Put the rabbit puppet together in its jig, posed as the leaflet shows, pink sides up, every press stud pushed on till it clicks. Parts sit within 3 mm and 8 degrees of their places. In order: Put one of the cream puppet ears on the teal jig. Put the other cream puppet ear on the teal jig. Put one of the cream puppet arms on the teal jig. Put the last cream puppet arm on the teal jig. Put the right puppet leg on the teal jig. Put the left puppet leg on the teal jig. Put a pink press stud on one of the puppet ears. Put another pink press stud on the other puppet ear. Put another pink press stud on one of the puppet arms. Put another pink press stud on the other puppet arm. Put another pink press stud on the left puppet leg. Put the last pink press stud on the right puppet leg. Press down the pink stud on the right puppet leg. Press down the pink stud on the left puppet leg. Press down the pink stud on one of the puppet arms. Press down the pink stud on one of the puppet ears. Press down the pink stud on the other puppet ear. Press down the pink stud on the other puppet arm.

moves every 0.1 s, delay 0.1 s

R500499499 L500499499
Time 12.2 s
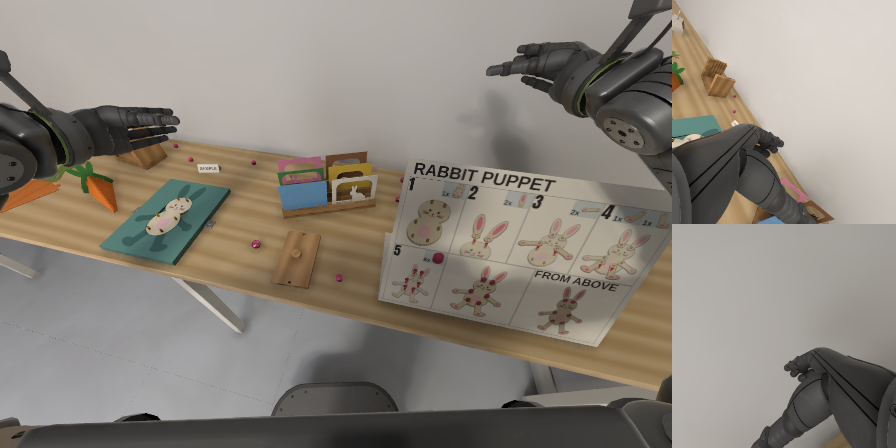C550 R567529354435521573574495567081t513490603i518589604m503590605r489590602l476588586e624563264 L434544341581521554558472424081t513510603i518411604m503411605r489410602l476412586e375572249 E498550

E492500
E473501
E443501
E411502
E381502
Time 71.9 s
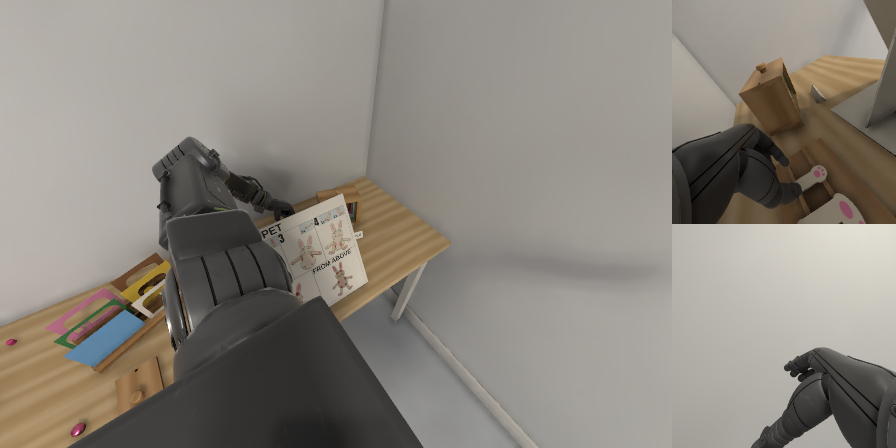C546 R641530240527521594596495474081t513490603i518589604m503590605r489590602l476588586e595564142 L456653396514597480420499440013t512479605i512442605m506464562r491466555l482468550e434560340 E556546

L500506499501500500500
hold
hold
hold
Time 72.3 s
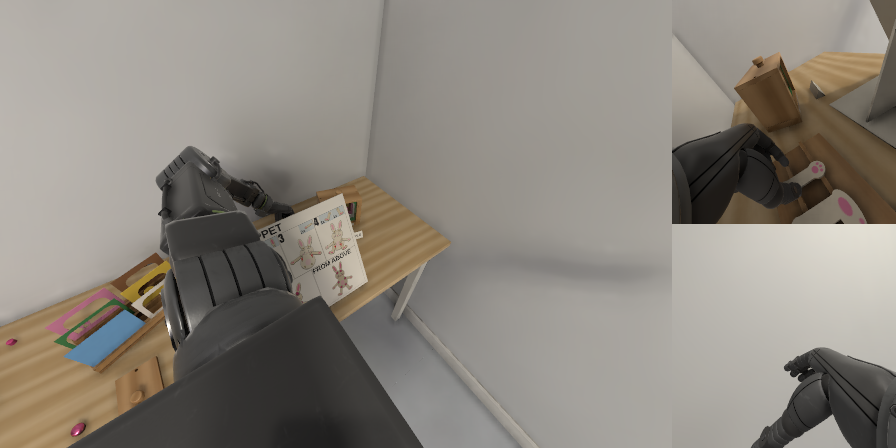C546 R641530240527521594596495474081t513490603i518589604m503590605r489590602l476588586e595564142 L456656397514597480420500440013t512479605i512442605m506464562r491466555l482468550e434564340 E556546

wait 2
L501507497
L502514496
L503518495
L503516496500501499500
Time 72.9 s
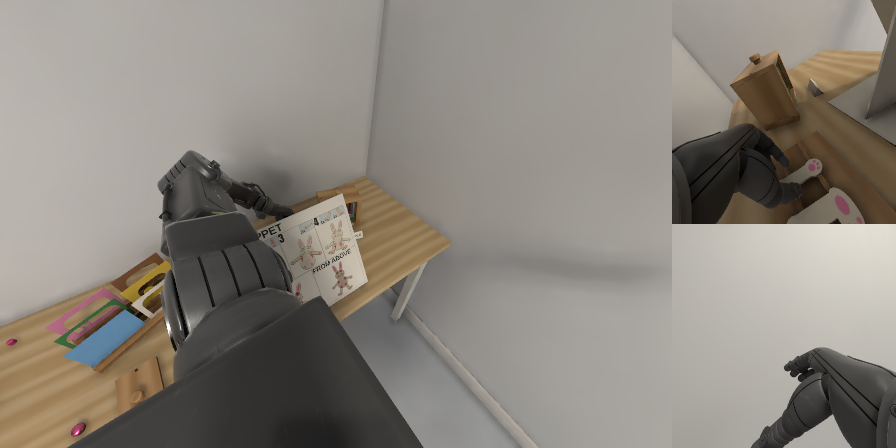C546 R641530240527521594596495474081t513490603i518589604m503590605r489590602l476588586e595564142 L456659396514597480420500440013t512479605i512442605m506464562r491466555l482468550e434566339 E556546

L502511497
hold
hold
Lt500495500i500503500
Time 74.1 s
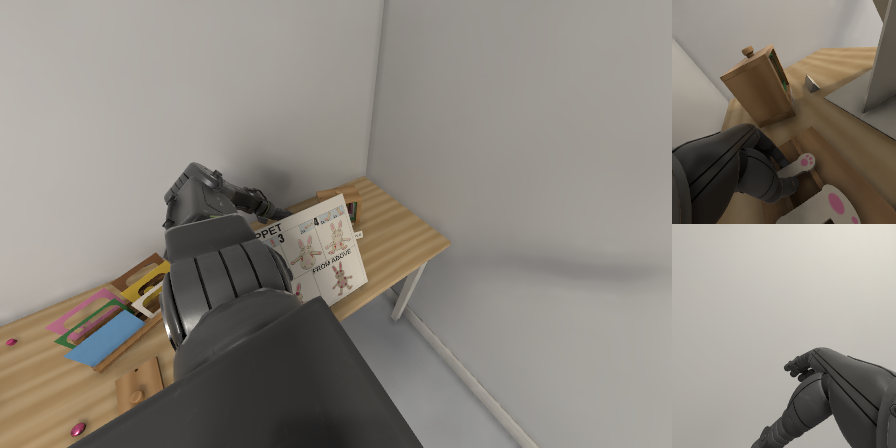C546 R641530240527521594596495474081t513490603i518589604m503590605r489590602l476588586e595564142 L457663395515597480419500441004t513472604i513448605m506464562r491466555l482467549e434572338 E556546

Lm500500497r500500498l501500498
Li502516494m500500497r500500498
Lr500500498l500500498
Lm500500497r500500498l500500498
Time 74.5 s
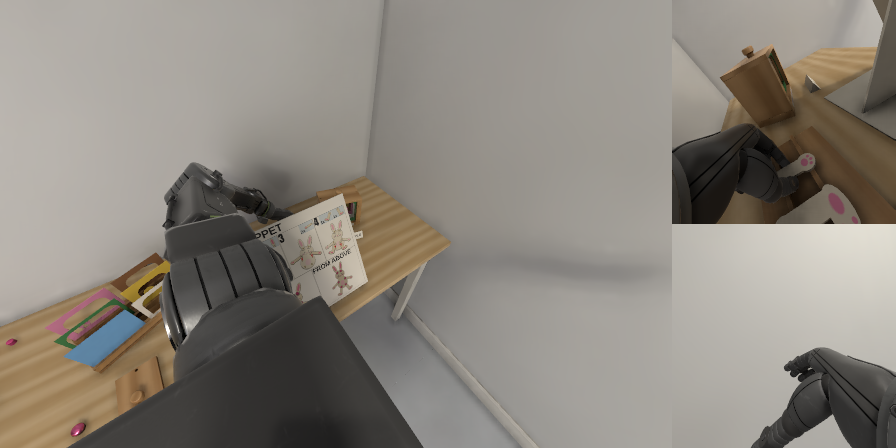C546 R641530240527521594596495474081t513490603i518589604m503590605r489590602l476588586e595564142 L457663395515597480419500441003t513471604i513448605m506464557r492466552l483467546e434572338 E556546

hold
Lm500500497r500500498l500499498
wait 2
L499489499m500499499r500499498l500499499
L499476499
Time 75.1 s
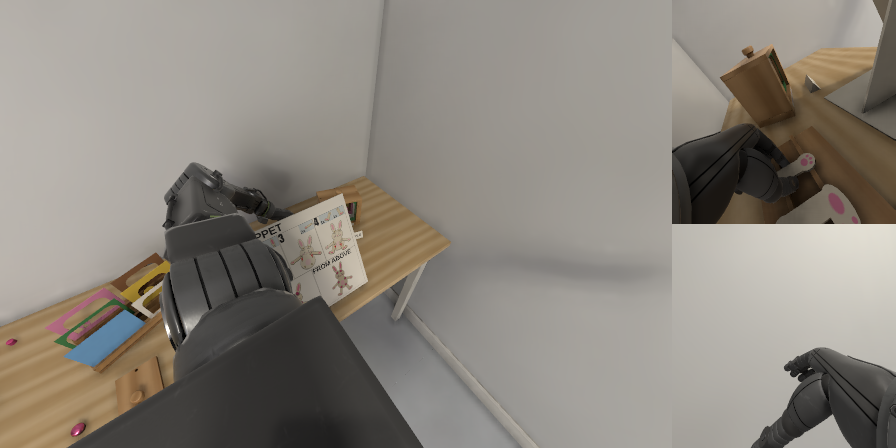C546 R641530240527521594596495474081t513490603i518589604m503590605r489590602l476588586e595564142 L457663395515597480419500441003t513471604i513448605m506463554r492466549l482466544e434572338 E556546

L499458499
L500443498
L501432498
L501424498
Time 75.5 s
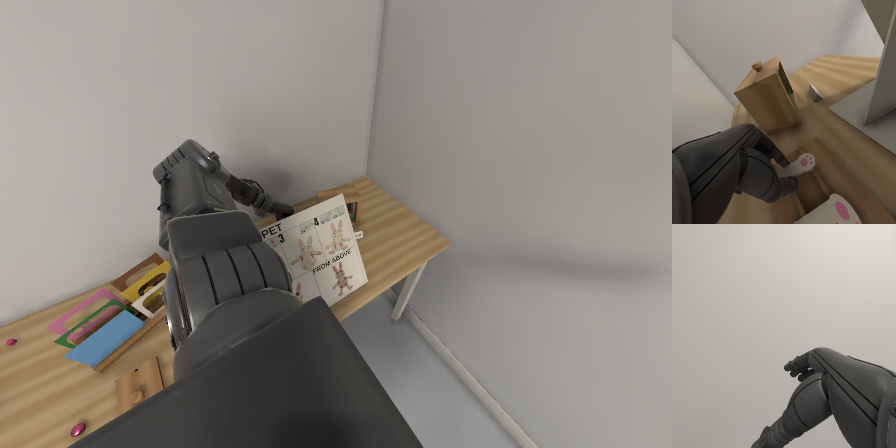C546 R641530240527521594596495474081t513490603i518589604m503590605r489590602l476588586e595564142 L457653395515597481419500441004t513471604i513448605m506463553r492465547l482465543e435558341 E556546

L500421498r500499499
L499420498
L499427498
L499437498
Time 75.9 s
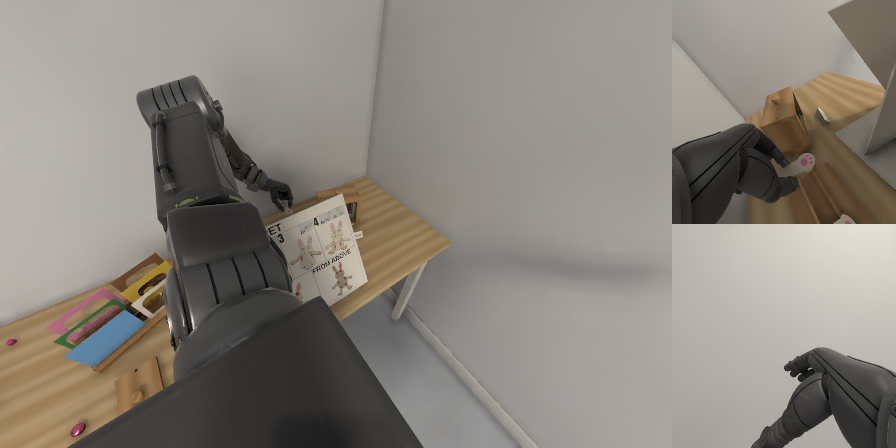C546 R641530240527521594596495473081t513490603i518589604m503590605r489590602l476588586e594564142 L457631395514597481419500441004t513471604i513448605m506463553r492465547l482465543e442534342 E556546

L499454498
L500470498
L500484499
L500493499500500500500
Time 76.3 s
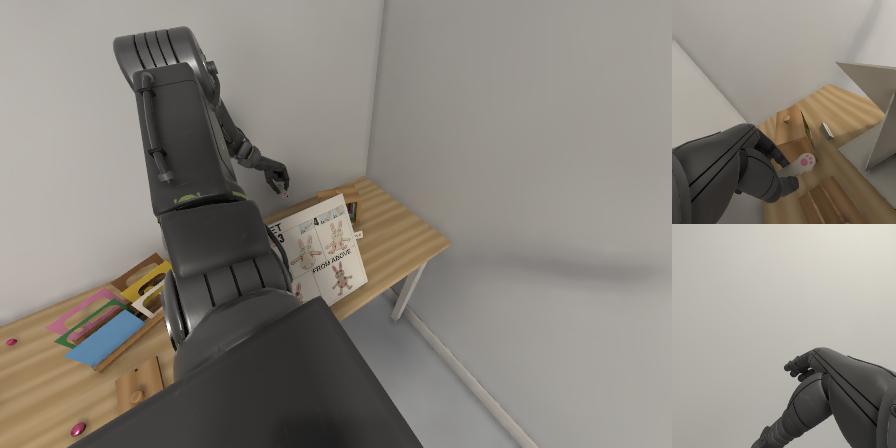C546 R640530240527521594596495473081t513490603i518589604m503590605r489590602l476588586e594564143 L457611395515597481419500441004t513471604i513448605m506463553r492464547l482465543e445521339 E556546

hold
hold
hold
B498499504
B491498514
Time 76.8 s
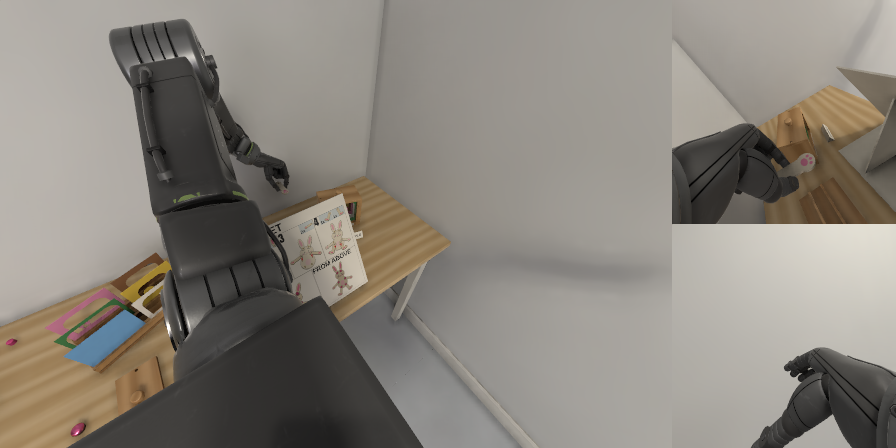C546 R640530240527521594596495474081t513490603i518589604m503590605r489590602l476588586e595564142 L457610395514597481419500441004t513471604i513448605m506463553r492464547l482465543e446520338 E556546

B480495529
B470493544
B462490557
B456488566
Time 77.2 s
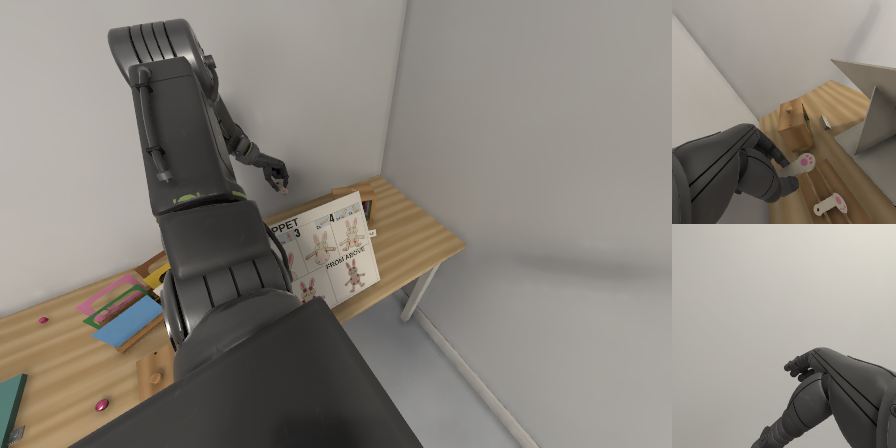C546 R640531240527521594596495474081t513490603i518589604m503590605r489590602l476588586e593563141 L456610394514597480419500441004t513471604i513448605m506463553r492464547l482465543e440520335 E556546

B452487572
B452487573
B453487571
B457488566
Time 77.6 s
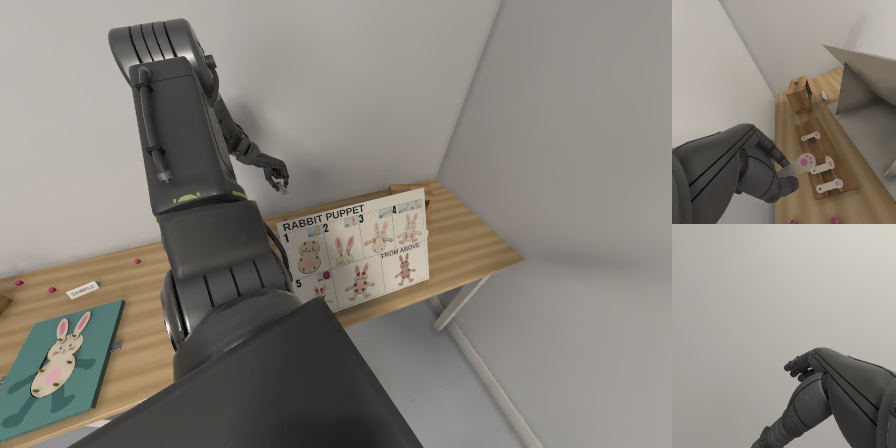C546 R640530240527521594596494474081t513490603i518589604m503590605r489590602l476588586e595564142 L457610395515597481419500441004t513471604i513448605m506463553r492464547l482465543e446520338 E556546

B463490557
B471492545
B480495530
B490498515
